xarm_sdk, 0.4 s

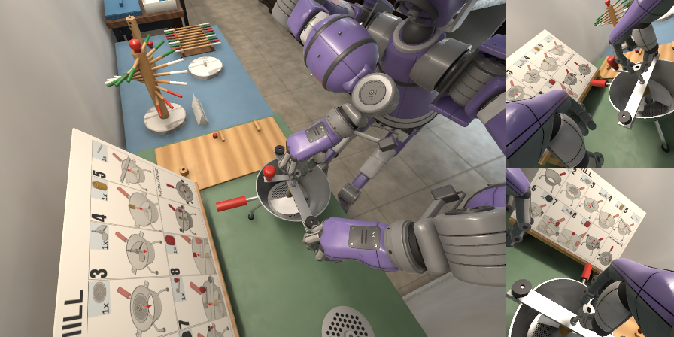R 555 57 996, 7 -3 -100, 89 -45 8, 11, tips 14 33 124, 24 57 125, 6 62 125, -10 43 56. L 633 220 1008, 0 0 -100, -55 84 0, 35, tips 15 -22 124, 23 -72 126, 6 -71 125, -10 -40 66. Base. Camera 823 220 1448, -35 -44 -83, -78 63 0
right.set_servo_cartesian([554.9, 57.1, 995.9, 175.6, -0.4, 63.5])
right.set_gripper_position(101)
right.move_thumb(14.3, 32.9, 123.8)
right.move_index(24.3, 57.1, 125.1)
right.move_middle(6.2, 61.5, 125.4)
right.move_ring(-9.8, 43.3, 56.0)
left.set_servo_cartesian([633.3, 220.4, 1007.8, -179.8, -0.1, -146.9])
left.set_gripper_position(307)
left.move_thumb(15.2, -21.7, 124.4)
left.move_index(23.5, -71.7, 125.6)
left.move_middle(6.5, -71.0, 125.5)
left.move_ring(-9.9, -40.1, 66.0)
base.move(0.0, 0.0, 0.0)

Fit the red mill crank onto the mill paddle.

right.set_servo_cartesian([555.1, 57.1, 990.0, 175.1, -0.4, 65.0])
right.set_gripper_position(0)
right.move_thumb(15.3, 47.9, 118.7)
right.move_index(22.0, 50.3, 122.9)
right.move_middle(6.2, 50.5, 120.4)
right.move_ring(-9.8, 43.4, 56.0)
left.set_servo_cartesian([633.5, 220.1, 1007.9, -179.8, -0.1, -146.9])
left.move_thumb(15.0, -21.9, 124.4)
left.move_index(23.7, -72.0, 124.9)
left.move_middle(6.4, -71.1, 125.4)
left.move_ring(-9.9, -40.1, 66.1)
